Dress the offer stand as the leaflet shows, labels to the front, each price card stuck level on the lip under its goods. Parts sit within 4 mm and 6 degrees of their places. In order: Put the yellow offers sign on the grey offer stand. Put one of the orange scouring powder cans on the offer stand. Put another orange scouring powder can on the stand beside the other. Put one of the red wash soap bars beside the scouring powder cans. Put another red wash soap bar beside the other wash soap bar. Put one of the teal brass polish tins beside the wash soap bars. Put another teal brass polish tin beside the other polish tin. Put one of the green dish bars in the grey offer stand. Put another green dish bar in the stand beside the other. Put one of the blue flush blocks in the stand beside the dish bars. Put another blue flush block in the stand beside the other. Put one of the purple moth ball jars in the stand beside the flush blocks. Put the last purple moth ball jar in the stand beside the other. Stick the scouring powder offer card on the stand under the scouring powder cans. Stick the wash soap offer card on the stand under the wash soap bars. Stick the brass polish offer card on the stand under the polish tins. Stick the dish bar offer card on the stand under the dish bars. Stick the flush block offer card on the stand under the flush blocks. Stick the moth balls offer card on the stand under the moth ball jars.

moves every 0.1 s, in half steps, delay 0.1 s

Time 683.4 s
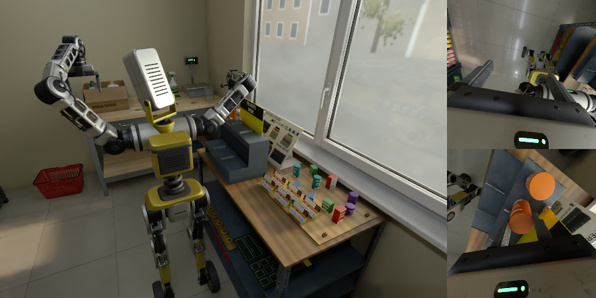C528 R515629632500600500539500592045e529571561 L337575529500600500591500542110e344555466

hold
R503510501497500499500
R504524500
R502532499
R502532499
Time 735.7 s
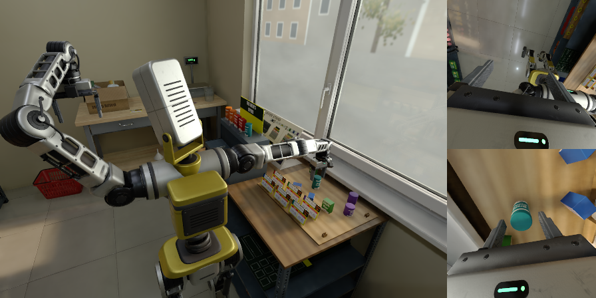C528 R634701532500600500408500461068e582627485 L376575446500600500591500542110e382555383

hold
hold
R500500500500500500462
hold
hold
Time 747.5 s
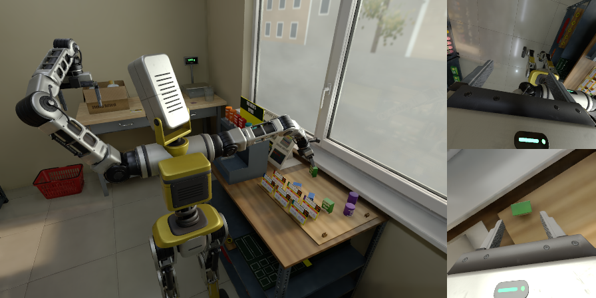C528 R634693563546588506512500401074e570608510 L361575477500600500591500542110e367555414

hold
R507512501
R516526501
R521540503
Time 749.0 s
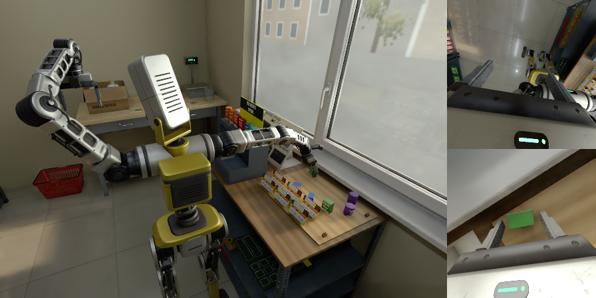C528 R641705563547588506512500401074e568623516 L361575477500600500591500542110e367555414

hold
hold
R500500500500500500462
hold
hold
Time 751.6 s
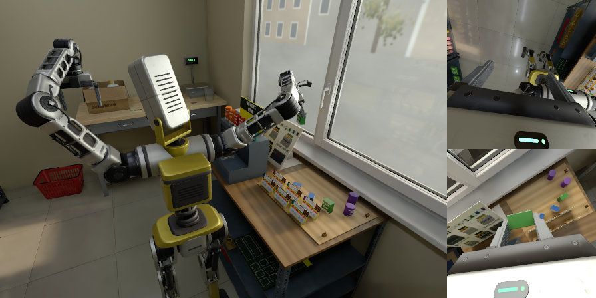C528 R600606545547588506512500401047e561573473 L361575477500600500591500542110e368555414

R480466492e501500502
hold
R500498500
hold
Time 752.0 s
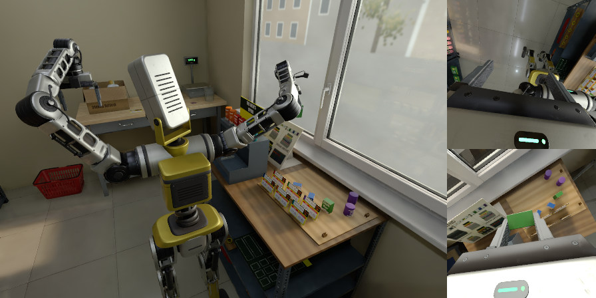C528 R595597543547588506512500401047e561573472 L361575477500600500591500542110e367555414

hold
R495500503
R479500512499492503500
R451500531498480505500
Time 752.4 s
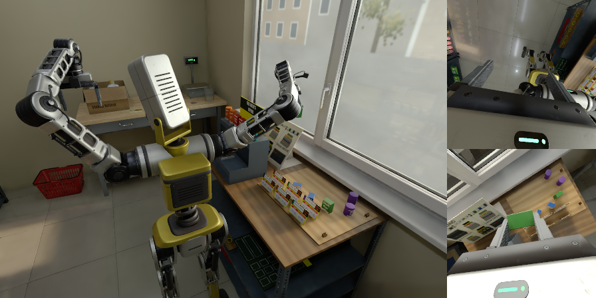C528 R595597543546588506513500401047e561573472 L361575477500600500591500542110e367555414

R413500550498466510500e495490521
R375504559496452515500e492484529
R342508560492442520500e491484536
R315516549488432521500e489486541
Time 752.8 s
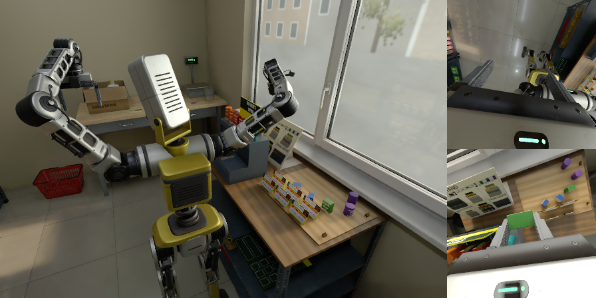C528 R573598554535592515541500409047e560571477 L361575477500600500591500542110e367555414

R296526529485426523500e488488544
R292534500481424520500e488488544
R305538471478426520500e489490541
R328538449478430515500
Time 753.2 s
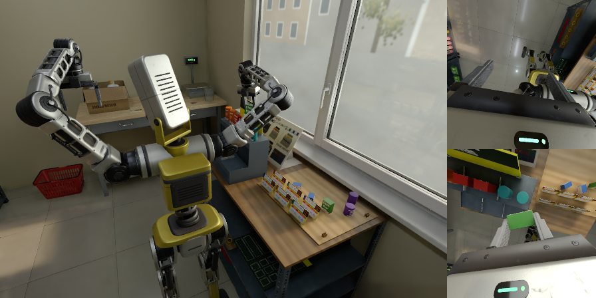C528 R530604558513598516582499443047e557568486 L361575477500600500591500542110e368555414

R355534438479440512500
R388530435482450509500
R420524441485460505500
R449516456488474504500
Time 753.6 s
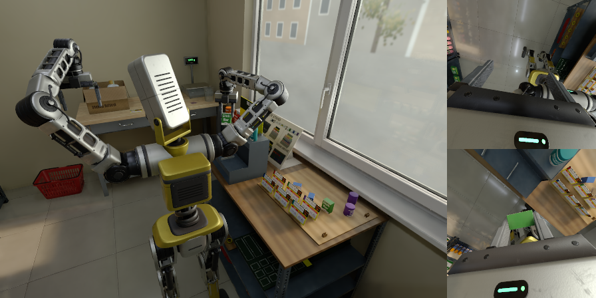C528 R502611545501600504598499482047e554565493 L361575477500600500591500542110e367555414

R472508476493486504500
R489502492496494502500
R499500498
hold
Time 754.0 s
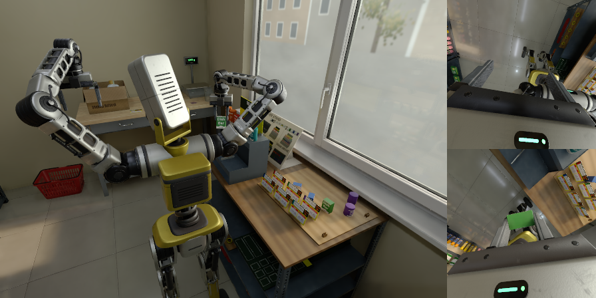C528 R497613540500600500600500492047e553565495 L361575477500600500591500542110e367555414

hold
R503512510504508498500e508512516
R503528521506516495500e511518526
R508554538510528493500e498506523
R512574552515538490500e492502529
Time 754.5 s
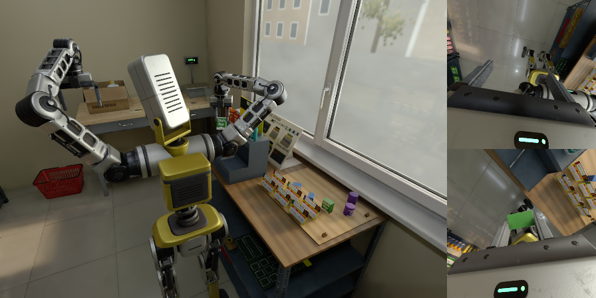C528 R497616542502600502599499486047e554567498 L361575477500600500591500542110e367555414

R515588562520546486500e484500544
R516596568522552485500e476504561
R517598570522554485500e467506570
R517598570522554485500e460512578
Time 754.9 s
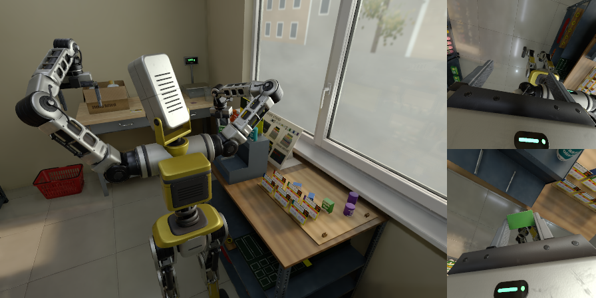C528 R500634555514598512588493453047e550567507 L361575477500600500591500542110e367555414

R517598570522554485500e456522587
R516596568522552485500e450532589
R516592564522548485500e449538583
R514582556521544488500e458548574
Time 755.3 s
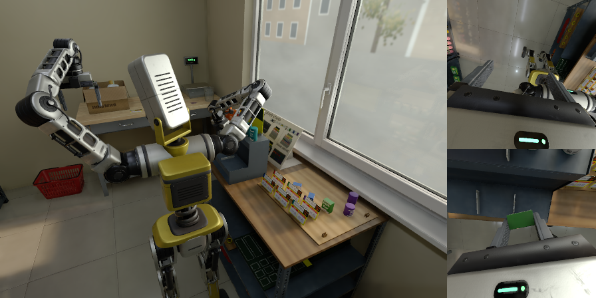C528 R504656570531593518562494422047e541571526 L361575477500600500591500542110e367555414

R511558539515532490500e470540553
R508536525509520496500e483530533
R504516512505510497500e495516516
R502504504502504499500
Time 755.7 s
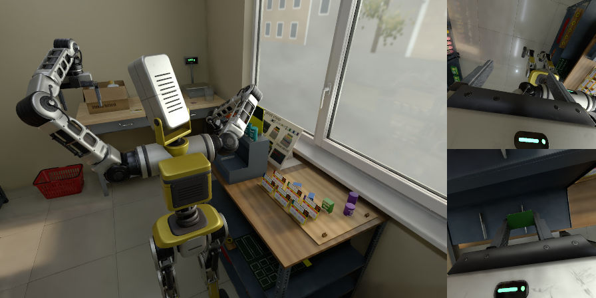C528 R506669579543589518541499409047e534580538 L361575477500600500591500542110e368555414

hold
hold
hold
B506500500
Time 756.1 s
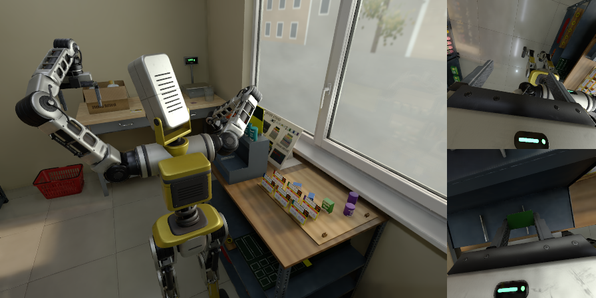C528 R506670579543588518539500408047e534581538 L361575477500600500591500542110e367555414

B518500500
B532500500
B544500500
R497502504 B553500500
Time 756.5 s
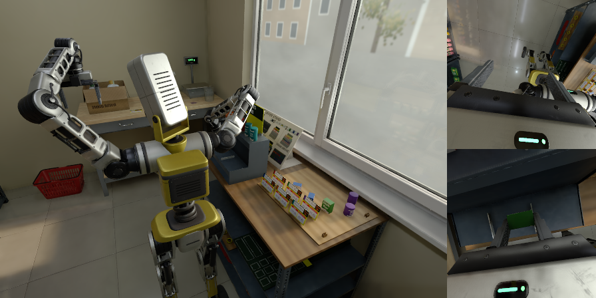C528 R502670588543588519539500408047e531581545 L357575485500600501591500542110e364555420

B558500500
B561500499
B562500499
B560500500
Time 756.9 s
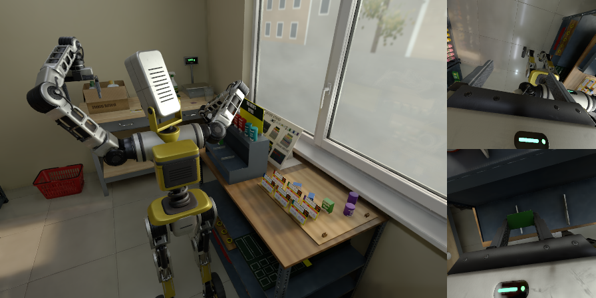C528 R491670611543588518539500408047e520581567 L346575509500600500591500542110e354555443

B554500500
B546500500
B536500500
B524500500
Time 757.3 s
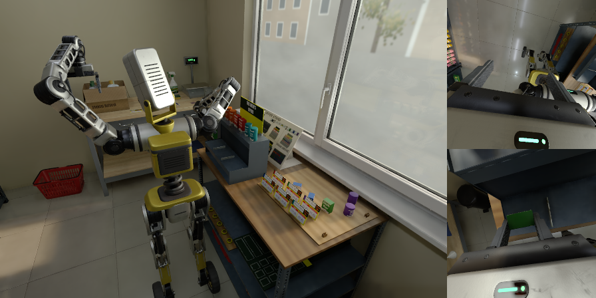C528 R482670632543588518539500408047e510581589 L336575530500600500591500542110e344555465

B510500500
hold
hold
hold
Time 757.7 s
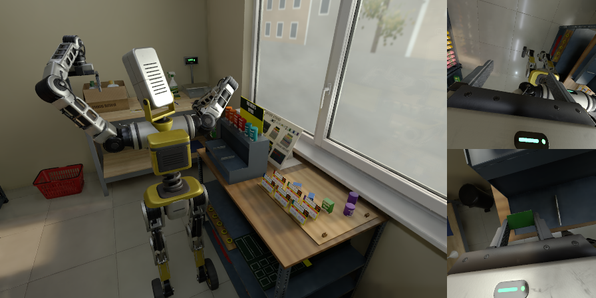C528 R480670635543588518539500408047e507581595 L335575533500600500591500542110e341555471

hold
hold
hold
R500518500
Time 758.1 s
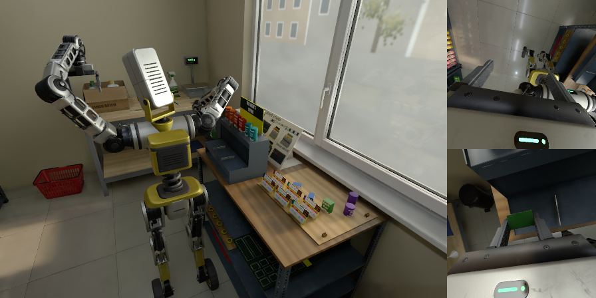C528 R480670635543588518539500408047e508581594 L335575533500600500591500542110e341555470

R497540504
R498552505
R497552504
R500540500
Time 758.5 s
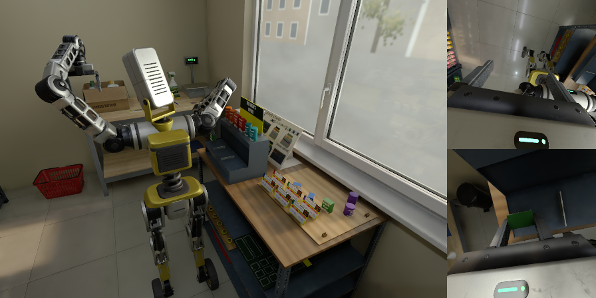C528 R480678636543588518539500408047e505583598 L335575534500600500591500542110e341555470

R500522500
R500510500
hold
R500502500
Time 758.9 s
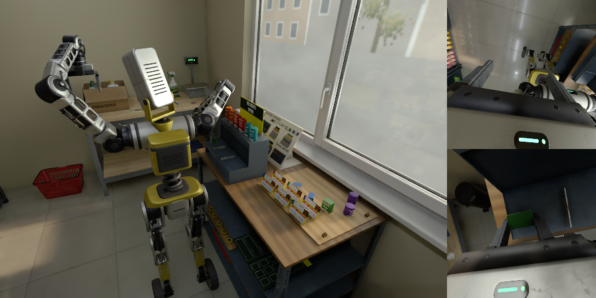C528 R480683636543588518539500408047e503586600 L335575533500600500591500542110e341555470

hold
R500502500498500501515
hold
hold
hold
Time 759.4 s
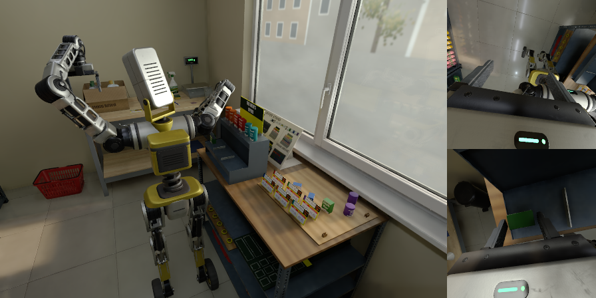C528 R480683636543588518539500408062e503586600 L335575533500600500591500542110e341555470

R499498498
R496486497
R492470497
R487450495
R484438495e518482482
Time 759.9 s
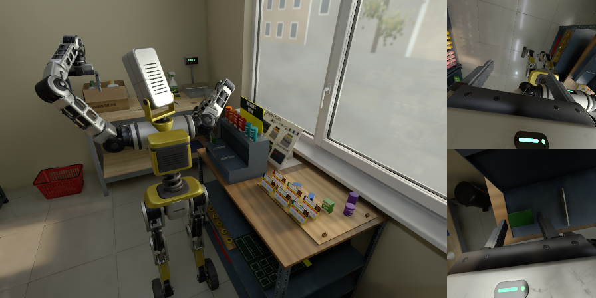C528 R479680636543589518539500408062e503585599 L335575533500600500591500542110e341555470

R486444494e524496486
R491462495e517498489
R496482497
hold
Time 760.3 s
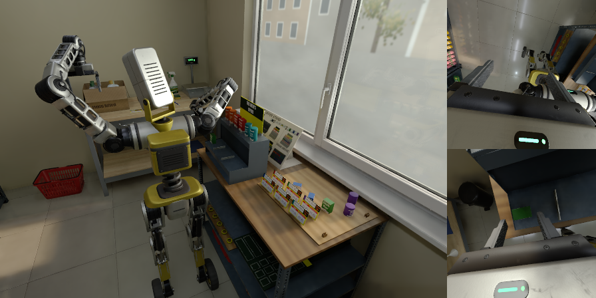C528 R476669635543589518539500408062e507582596 L335575533500600500591500542110e341555470

R500500500
hold
B499500500
B496500500
B490500500
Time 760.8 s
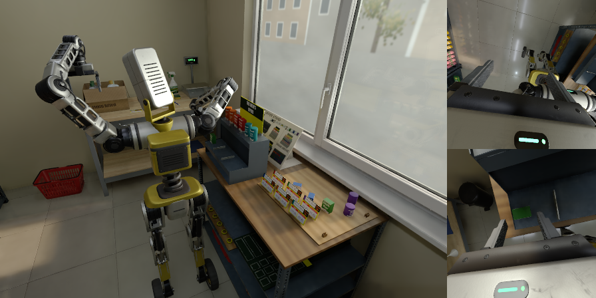C528 R476668634543589518539499408062e507582595 L335575533500600500591500542110e341555470

B482500500
B474500500
B468500500
B461500499
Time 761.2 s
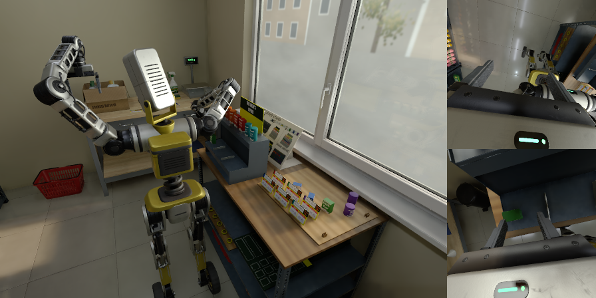C528 R480668626543589517539499408062e510582589 L339575525500600500591500542110e344555464

B455500499
B450500500
B445500500
B440500499
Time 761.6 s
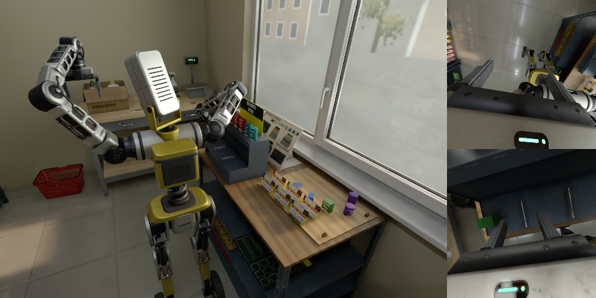C528 R488668608543589518539499408062e518582572 L347575507500600500591500542110e352555447

B436500499
B433500500
B431500500
B430500499
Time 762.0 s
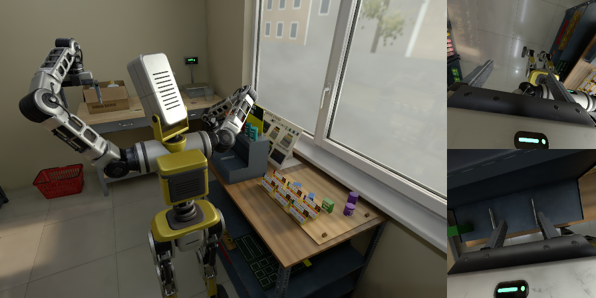C528 R501668582543589517539499408062e530582547 L359575481500600500591500542110e364555422

B429500499
B428500499
B429500500
B430500500
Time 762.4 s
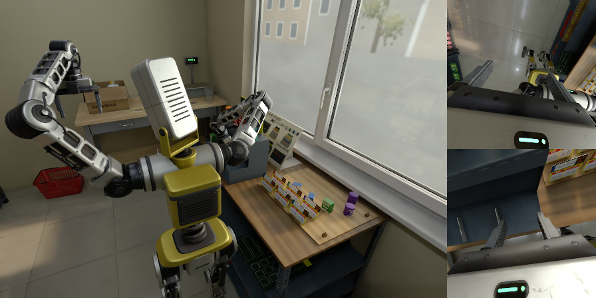C528 R514668554543589517538500408062e543582518 L372575453500600500591500541110e377555394

B433500499
B436500499
B439500500
B443500500
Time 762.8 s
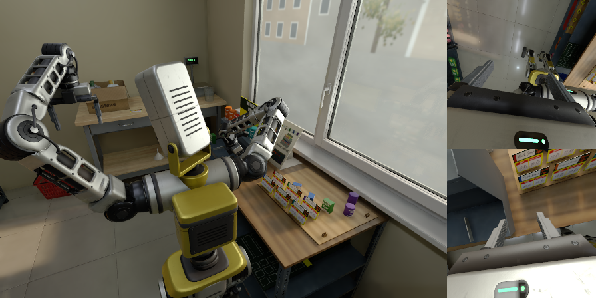C528 R526668527543589517538500408062e556582491 L384575427500600500591500541110e389555367

B448500499
B454500499
B460500500
B466500500
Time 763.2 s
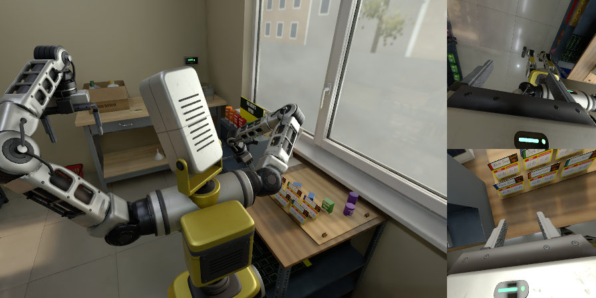C528 R536668507543589517538500408062e565582470 L394575407500600500591500541110e399555346

B473500500
B480500500
B488500500
B495500500
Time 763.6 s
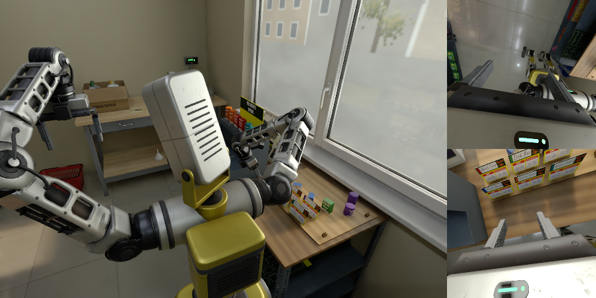C528 R540668497543589517538500408062e570582459 L398575397500600500591500541110e404555335

hold
hold
hold
hold
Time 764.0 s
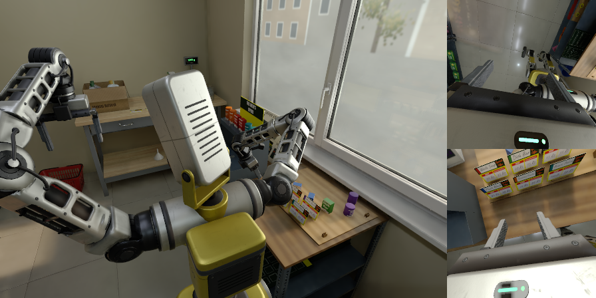C528 R540668497543589517538500408062e571582458 L398575397500600500591500541110e404555334

R519504497498490501492
R543510497496478504500
R571518494493466508500
R591522491489454510500
